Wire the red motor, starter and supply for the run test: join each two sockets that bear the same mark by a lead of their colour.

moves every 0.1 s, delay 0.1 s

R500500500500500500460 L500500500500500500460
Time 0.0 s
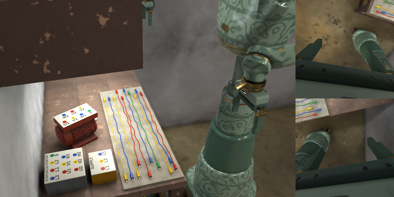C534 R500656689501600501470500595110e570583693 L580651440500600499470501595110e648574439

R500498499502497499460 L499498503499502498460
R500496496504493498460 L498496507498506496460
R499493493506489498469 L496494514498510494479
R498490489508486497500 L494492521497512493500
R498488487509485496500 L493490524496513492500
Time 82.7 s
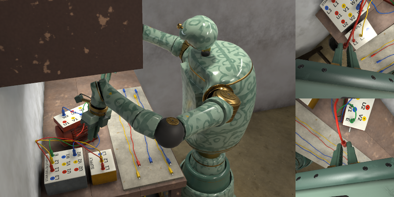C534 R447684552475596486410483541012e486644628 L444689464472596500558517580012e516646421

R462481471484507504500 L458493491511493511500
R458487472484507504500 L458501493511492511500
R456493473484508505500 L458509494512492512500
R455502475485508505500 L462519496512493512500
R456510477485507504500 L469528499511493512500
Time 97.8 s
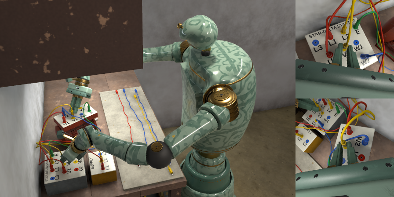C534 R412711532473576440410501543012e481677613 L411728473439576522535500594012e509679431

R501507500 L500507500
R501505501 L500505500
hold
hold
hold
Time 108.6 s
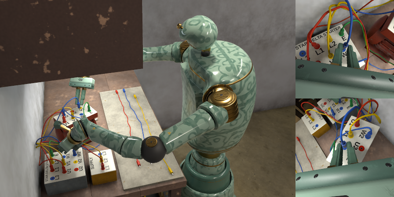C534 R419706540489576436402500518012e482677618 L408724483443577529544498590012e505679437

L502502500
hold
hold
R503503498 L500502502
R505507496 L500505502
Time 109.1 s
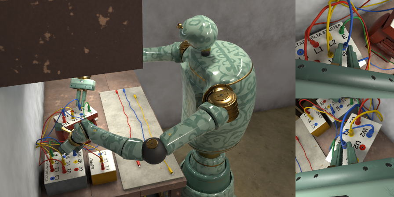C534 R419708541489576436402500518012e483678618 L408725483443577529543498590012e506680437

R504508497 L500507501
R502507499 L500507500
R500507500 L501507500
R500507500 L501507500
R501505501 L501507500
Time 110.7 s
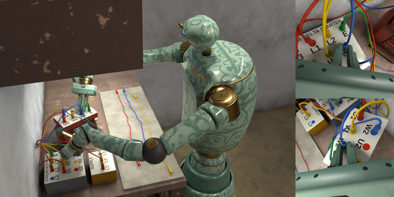C534 R420714539488576437402500519012e484682617 L408732484443577528543499590012e505683440

L500513501
hold
R500512500 L500512501
R500506500502499499500 L500505501500500498500
R501499501500499499500 L501499501500500499500e500495496
R501498501 L501497501500500500500
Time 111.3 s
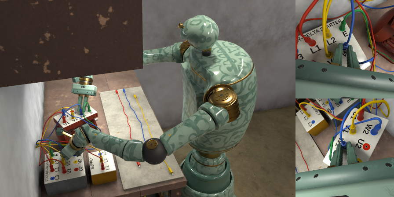C534 R420715539488576436402500518012e484682618 L408732484443577529543499590012e505684439

hold
hold
R501498501500500500510 L501497501501501500510
hold
hold
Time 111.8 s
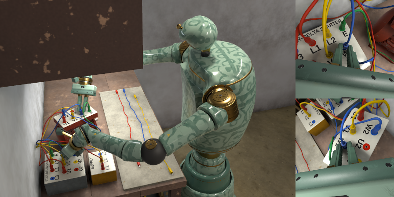C534 R420715539489576436402501518022e483682618 L408732484443577529543498590016e505682439

hold
R500498500 L501499499
R501491504 L503492498
R503483509 L506483497
R505473517 L511471495
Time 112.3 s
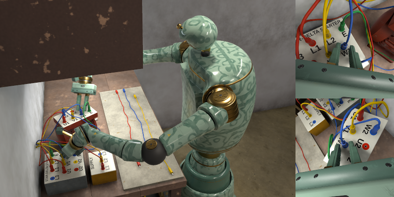C534 R420713540489576436402501518022e483681619 L408730484443577530544498590022e506682438

R506466525 L515462494499500499500
R507464531505499500500 L518457494496502497500
R509468534510498500500 L521458494492504494500
R511474537513497501500 L524461493489506491500
R512480541516496501500 L527462493487508489500
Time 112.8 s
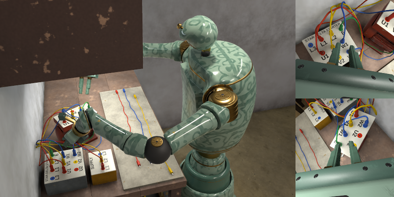C534 R423696554489581442401499517022e485672628 L417710480447581526546501589022e508671430

R513487543517496500500 L531465495486508489500
R514493544517496500500 L534469497486508489500
R514499545518496500500 L539475498486508488500
R514505545518496500500 L543482500486507488500e504469500
R515510544518496500500 L545491503486507489500
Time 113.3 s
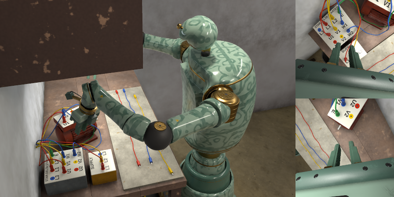C534 R430690578491594468401494509022e489661637 L434692478467594510560512579022e508654429

R515513543518496501500 L546499505486508488500
R514517542518496501500 L545508506486508488500
R514520541517496500500 L543514507486508488500
R514522539517497500500 L541520508486508488500
R514524539518497500500 L539523508486507488500
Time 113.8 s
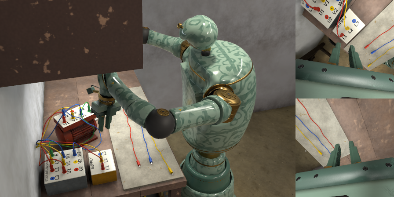C534 R438697601491600499400491499022e497660647 L458693481486598489573518566022e510644430

R513525537518496500500 L536527508486507488500
R513527535517496501500 L533530508486508489500
R513529534517497501500 L531533509486508489500
R512530533517497501500 L528534509486507488500
R511531531517497500500 L524535508487507489500
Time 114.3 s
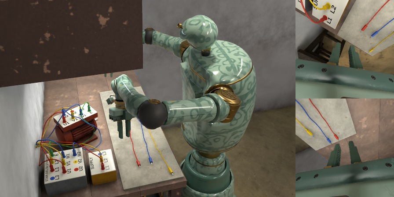C534 R446712621489594531401492489022e504664654 L477709485502593464585517549022e503642441

R511533529517496500500 L522537507487507489500e483522533
R511535527517496501500 L519540506487508489500
R510536525517497501500 L515540506487508489500
R508534519517497501500 L510536504487507490500
R506531513517496501500 L507533503487507490500
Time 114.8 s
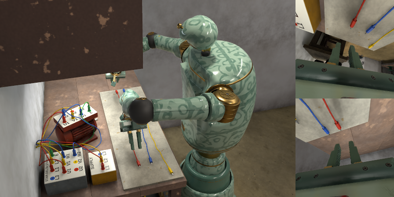C534 R451731637485580558402496481022e508672657 L488730489514579440594508533022e495654460

R504523507514497501500 L503524502490507492500
R502514502511498500500 L501514501493505494500
R501506500506499500500 L501507500496503497500
L501502500499501499500
hold
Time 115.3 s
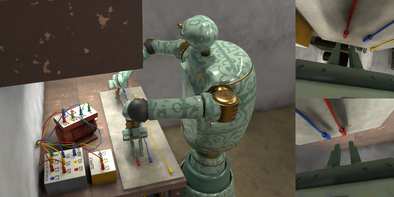C534 R453742641481564574403500475022e506679652 L490742490517564425597500523022e493664474

hold
R500507498500496500500 L499507497500496500500
R499514496500492500500 L497514496500494500500e501516496
R499515497 L498515497500496501500
R500513499500498500500 L500513499
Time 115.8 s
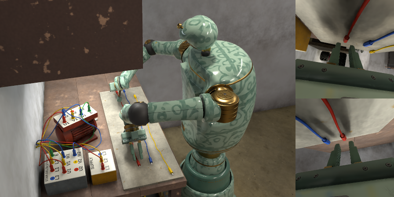C534 R453746640476564573405500469022e506681653 L489746489522564426596500528022e493668473

R501509500 L501509500
R501506500 L500506501500500500500
hold
hold
hold
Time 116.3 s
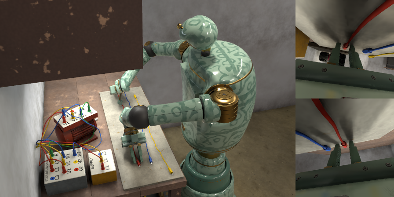C534 R453750640475564573405500468022e506683652 L489750489522564426596500529022e494672474

R501499500499500500478 L501499499500500500478
hold
hold
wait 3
R505494494497503501500e499494501 L500493503503498503500
R511488486492506503500 L500485505507496506500
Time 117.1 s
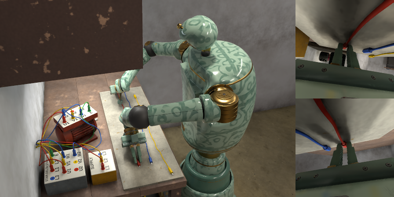C534 R453750640475565572405500468012e506683652 L489750489522564426596500529012e494672473

R518481475488509505500 L498475504509495508500
R521474468487510506500 L495467502510494509500
R520470465486510506500 L492464498511494509500
R518469463486511505500 L490465493511494509500e508475463
R515468462486511505500 L488466489511494509500
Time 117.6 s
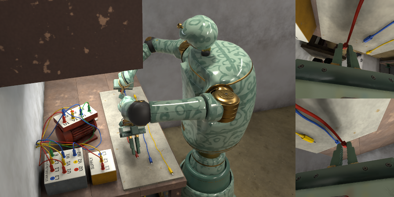C534 R461738626478577560402485484012e507677654 L486735490517579441592509538012e494658462

R512467462486511505500 L487467486511494509500
R509466462485511506500 L486469485511494509500
R506466462485510506500 L485470484510494509500
R503466462486510505500 L483471484510494509500
R500465462486511505500 L482472483511494510500
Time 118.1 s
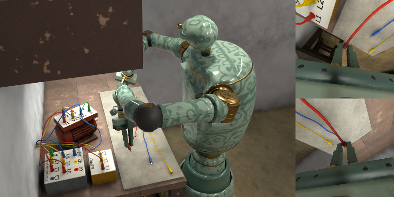C534 R467721606479588542404473510012e501666651 L479717483507592460585515551012e502647441

R497465461485510506500 L482473481511494510500
R495465461485510506500 L481473481511494510500
R492466463485510506500 L479475481511494509500
R489466464485510506500 L478476481511494509500
R486467464486510506500 L477478481511494510500e517509480
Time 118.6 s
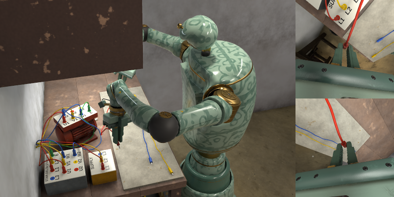C534 R465702585476595521412469536012e494655644 L468702473493598481575517564012e513645425

R483468464486510506500 L476479481511494510500
R480469464485510506500 L474480481511494510500
R478470466485510506500 L472482482511494510500
R474472467485510507500 L470485484510494510500
R471475468486510507500e489501479 L468488485510494510500
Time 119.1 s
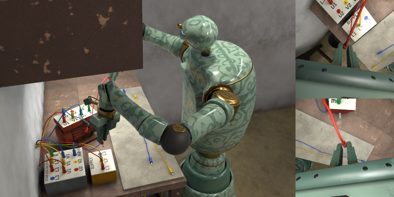C534 R454684565467595501425473561012e488648634 L454691462477597500564515575012e521649416

R467479469486510506500e488506477 L465494488511494511500
R463483470485510506500 L464501491511494511500
R459489473485511507500 L465510496511494510500
R455495477485511508500 L467518502511494510500
R454505482486510507500 L473526508511494511500
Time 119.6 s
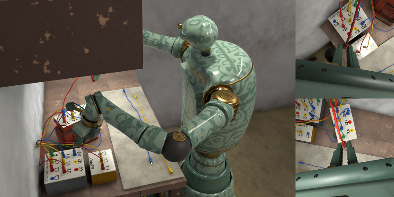C534 R435674548456588484442485580012e482650621 L435690456459590516552509585012e521656416

R454515487486510507500 L479530511511495511500
R458526493488509507500 L486534513510496509500
R464535499491507505500 L491536514508496507500
R473543505495504503500 L496537514
R482547507 L500537513
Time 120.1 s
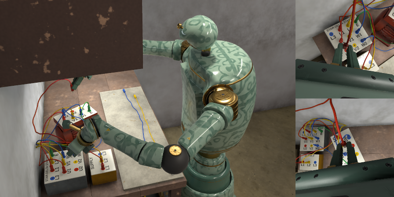C534 R412684542443578473457500590012e480663615 L424707460443578526543501590012e521670416

R492546508 L503534510
R499539508 L505528507
R503529506 L506521504
R504518504 L504513502e502503499
R503509502 L502506501
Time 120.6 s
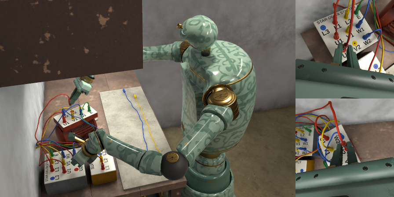C534 R408705545442577472458501591012e482676617 L425724465442577527543501590012e521678417

hold
hold
hold
hold
R501502499500500501500 L501502500501500500500
R502505499 L501505500
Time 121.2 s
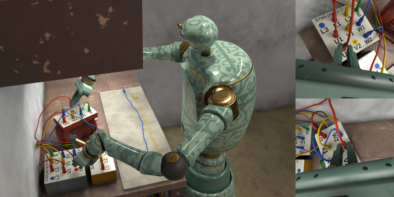C534 R408708545442577473458501591012e482677618 L425726465442577527543501590012e521678417

R501507499499500501500 L501506500501500501500
R500507500 L501507501
R500507501 L501508501
R501507501 L501507500
R501505500 L501505500
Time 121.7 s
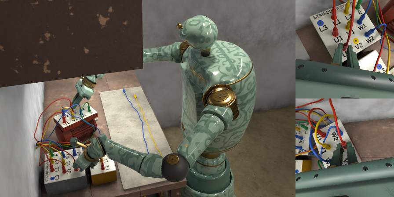C534 R408711545441576472458501591012e483680618 L425729465441576528543500590012e522680417

R501503500
R501501500501500500500
hold
R501500500
R501501500 L501501500
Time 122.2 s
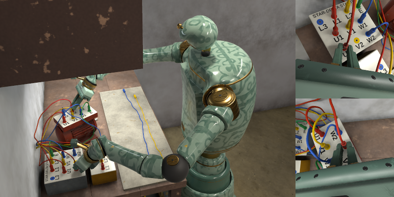C534 R408713545440575472458500591012e483681618 L425730465441576528543500590012e522681418

R501505500500500499500 L501505500499500499500
R501509500501500498500 L501509500499500498500
R500512500501500497500 L500513500499500497500
R500513500501500497500 L500514500499500497500
L501513500
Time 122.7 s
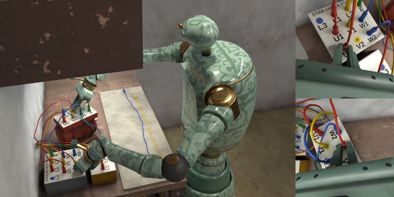C534 R408714545441576472458500591012e483681618 L425732465441576527543500590012e521681418

R500514500
hold
hold
R501505500501500498500 L501505500499500498500
R501499500500500499500 L501499500500500499500
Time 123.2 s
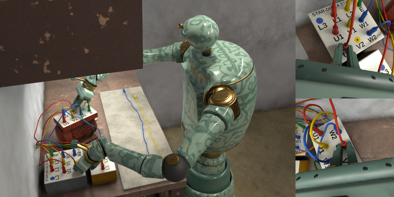C534 R408714545440575472458500591012e483682618 L425732465441576527542500591012e521682418

R501498500 L501497500
hold
hold
hold
R501498500500500501510 L501497500500500501510
hold
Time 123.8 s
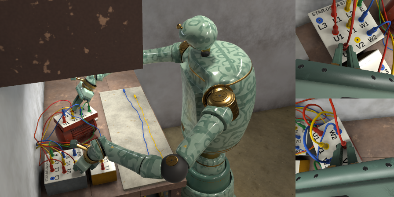C534 R408714545441576472458501591012e483681618 L425732465442577527542500591012e522681418

R501498500500500500500
hold
R501499501 L501500500
R504492502 L504494499
R507484504 L508487497
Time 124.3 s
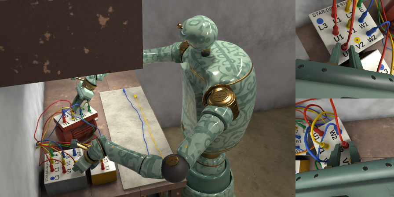C534 R409714545441576472458500591022e483681618 L425731465441576527542500591022e522681418

R513474507 L513478495
R518467509501499500500 L517471494500501499500
R521464513504497498500e501475515 L521469493497502497500
R523466515508495496500 L524471494494503494500
R525469519511492495500 L526473495491505492500
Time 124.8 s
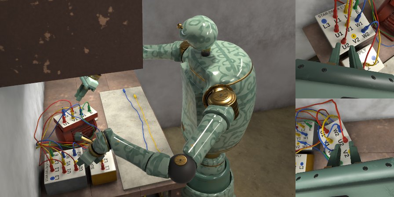C534 R416699549442577473456498590022e484674625 L433719462443577527543501590022e527675412

R526474523513490494500 L528475496489506490500
R528479526515490493500 L531478497489506489500
R530485529515489493500 L534481498489506489500
R530492531515489493500 L536486499488506490500
R529498532515490493500 L537491501488506490500
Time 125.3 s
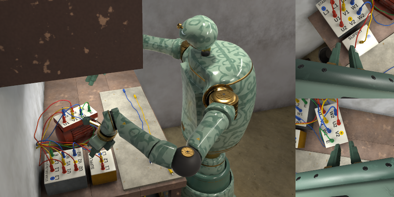C534 R430686562454587484441483579022e487660633 L449706460459590516553509584022e529664409

R528503533515490493500 L538496503489506489500
R528508534515490493500 L538499504489506489500e499484501
R526512533515490493500 L538503505488506489500
R525515533515490493500 L537506505488506489500
R524518532515490493500 L536510506489506489500
